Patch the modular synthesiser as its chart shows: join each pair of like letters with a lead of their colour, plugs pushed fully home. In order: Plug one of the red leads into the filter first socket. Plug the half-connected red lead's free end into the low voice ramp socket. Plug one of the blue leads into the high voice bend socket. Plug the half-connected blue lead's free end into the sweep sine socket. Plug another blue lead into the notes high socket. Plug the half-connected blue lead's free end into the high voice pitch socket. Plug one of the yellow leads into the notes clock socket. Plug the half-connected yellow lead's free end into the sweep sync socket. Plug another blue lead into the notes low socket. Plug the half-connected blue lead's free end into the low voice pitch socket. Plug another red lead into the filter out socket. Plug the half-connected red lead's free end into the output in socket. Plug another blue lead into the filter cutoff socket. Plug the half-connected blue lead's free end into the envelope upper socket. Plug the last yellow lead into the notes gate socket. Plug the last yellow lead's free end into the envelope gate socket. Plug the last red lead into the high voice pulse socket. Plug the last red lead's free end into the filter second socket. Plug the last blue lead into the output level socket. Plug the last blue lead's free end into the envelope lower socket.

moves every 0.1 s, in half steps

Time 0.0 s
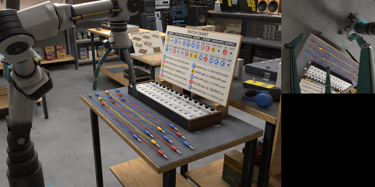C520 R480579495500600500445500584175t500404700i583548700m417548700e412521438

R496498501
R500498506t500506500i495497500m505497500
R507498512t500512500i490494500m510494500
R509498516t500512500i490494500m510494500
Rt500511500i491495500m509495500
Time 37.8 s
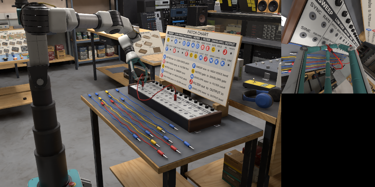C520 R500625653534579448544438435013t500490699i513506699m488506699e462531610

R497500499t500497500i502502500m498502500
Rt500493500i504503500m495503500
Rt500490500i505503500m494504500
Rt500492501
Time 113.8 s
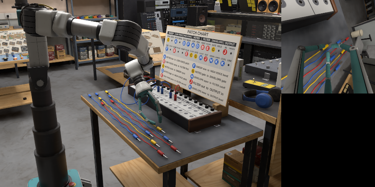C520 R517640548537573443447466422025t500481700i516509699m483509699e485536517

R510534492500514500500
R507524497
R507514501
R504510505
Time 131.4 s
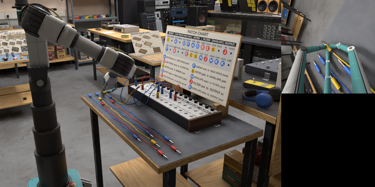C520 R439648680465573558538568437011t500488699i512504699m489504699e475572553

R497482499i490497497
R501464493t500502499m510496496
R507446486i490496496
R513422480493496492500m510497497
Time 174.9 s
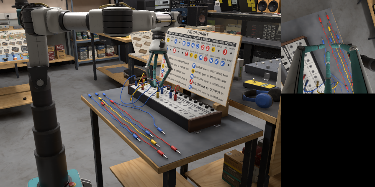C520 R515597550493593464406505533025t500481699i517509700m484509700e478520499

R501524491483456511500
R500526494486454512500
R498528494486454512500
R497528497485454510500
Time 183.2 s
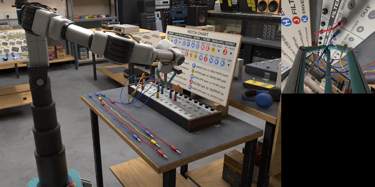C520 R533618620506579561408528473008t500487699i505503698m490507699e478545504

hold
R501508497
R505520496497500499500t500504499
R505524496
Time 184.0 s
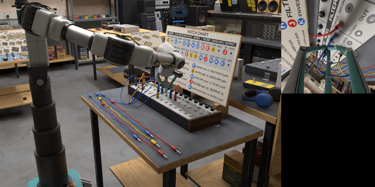C520 R534623619506580560408528473006t500488699i503502697m490507699e477547505

hold
hold
Rt500502499m503498499
Rt500500501i503502503m499500501
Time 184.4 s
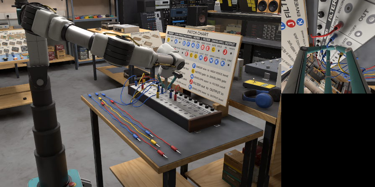C520 R534623619506580560408528473001t500490699i502501697m492505698e477547505

Rt500502501i501501502m502499501
Rt500503501i500500502
Rt500505500i498499501m504498500
Rt500506500i498498501m505497500
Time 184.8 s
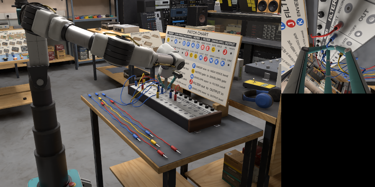C520 R534623619507580560408528473001t500492700i502502699m492505700e477547505

Rt500506499i497498500
Rt500504499i501500500m503498499
R498486501t500496499i509504499m498501499
R498470501t500491499i516508499m493504499
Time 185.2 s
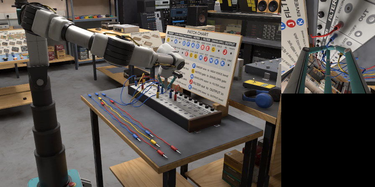C520 R534623619507580560408528473000t500493701i502502700m492504701e477547505

R497452503496498500500t500490499i518508499
R497442503487492501500i515507500
R496438506478488498500i510503500
R496440510469482498500i505501500m499501499
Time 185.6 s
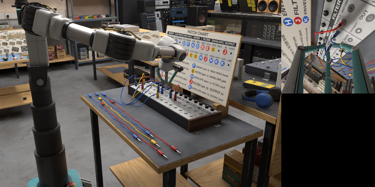C520 R533615619505583556409527468026t500482699i521513699m485508700e479542506

R494442511462478496500i502498500
R490444513460478497500i498497500
R485446517458478498500i494497501
R478452520458478498500i493498501
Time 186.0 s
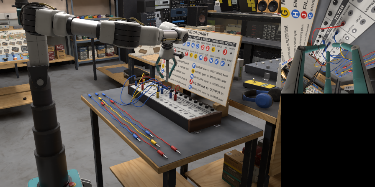C520 R532607620501593537414520452026t500482699i520510699m485509699e485532517

R470458523457476496500
R463466526457476496500
R460474529459476495500
R456484531460478497500
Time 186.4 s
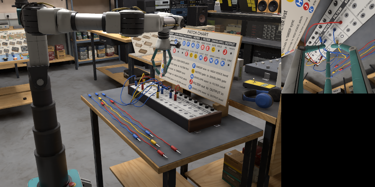C520 R527602622499599514422508438023t500482699i515509700m485509699e489524532

R465490525469482498500
R476494514480490497500
R489496504
hold
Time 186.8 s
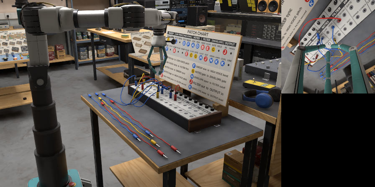C520 R523601625500600500427500431023t500482699i515509700m485509699e489520542

hold
hold
R486512503
R476526505e501506502
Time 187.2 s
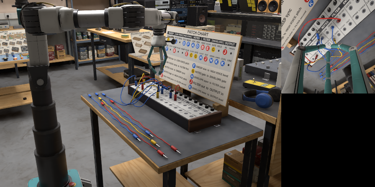C520 R523601624500600500427500431023t500482699i515509700m485509699e489520542

R470538506500502500500e500512500
R470540506
R470544506500502500500
R474544504500502500500
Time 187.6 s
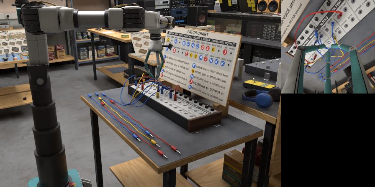C520 R519607625500600500427500432023t500482699i515509700m485509699e489522542

R478544505
R484538504
R490526502
hold
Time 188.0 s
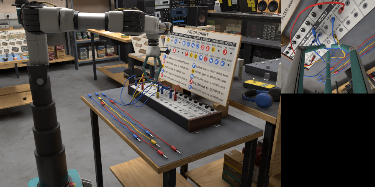C520 R515615626500600500426500432023t500482699i515509700m485509699e489526542

R496502501
Rt500502500i497498500m502499500
Rt500504500i496497500m504498500
Rt500504500i496497500
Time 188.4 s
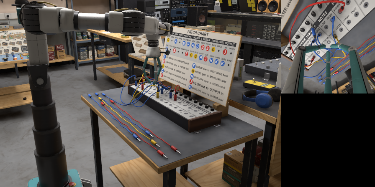C520 R515616626500600500426500432020t500484699i514508700m486508699e489526542

Rt500504500i495497500m504498500
Rt500504500i495498500m504498500
Rt500504500i495498500m503498500
Rt500504500i495497500m504498500
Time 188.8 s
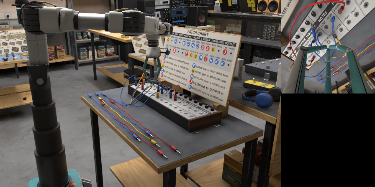C520 R515616626500600500426500432007t500490699i507505700m491505699e489526542

Rt500504500i496497500m504498500
Rt500504500i495497500m504498500
Rt500504500i494497499m505497500
Rt500505500i493497499m505497500
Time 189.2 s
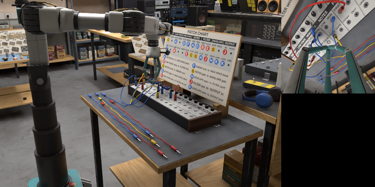C520 R515616626500600500426500432001t500493700i505503701m493504700e489526542

Rt500506500m506497499
Rt500507499m508496498
Rt500504499m505497498
Rt500508497i488493495m511493496
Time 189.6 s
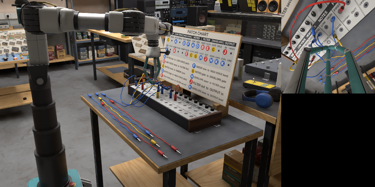C520 R515616626500600500426500432000t500495701i505504702m493504702e489526542

Rt500512495i483490492m516490493
Rt500514494i480488490m519489491
hold
hold
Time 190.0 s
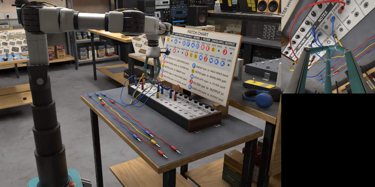C520 R515616626500600500426500432000t500497700i505503702m494504701e489526542

R502482499
R506466500
R513450501
R518444501
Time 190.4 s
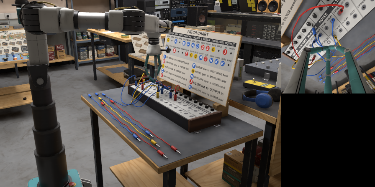C520 R517612625500600500426500432000t500497700i505503702m494504701e489524542

R522440500
R523438499
R525438498
R527440498
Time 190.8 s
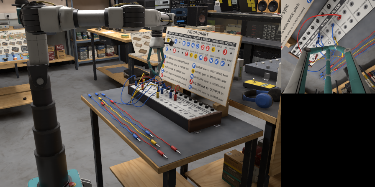C520 R521602625500600500426500432000t500497700i505503702m494504701e489520542

R529440497
R530442494
R527442491
R524440486
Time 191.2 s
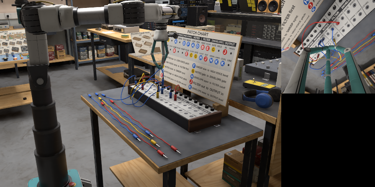C520 R526593624500600500426500432000t500497700i505503702m494504701e489516543

R521442478
R517444472
R508454462
R498464453
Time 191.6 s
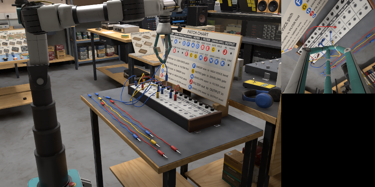C520 R530584620500600500426500432000t500497700i505503702m494504701e489512540

R494478453
R492488458
R491496473
hold
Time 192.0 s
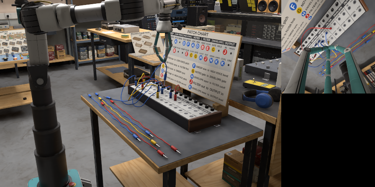C520 R529581612500600500426500432000t500497700i505503702m494504701e488511533

hold
hold
hold
hold
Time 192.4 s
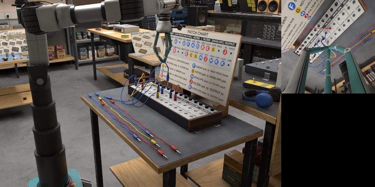C520 R529582612500600500426500432000t500497700i505503702m494504701e488511533

hold
hold
hold
hold
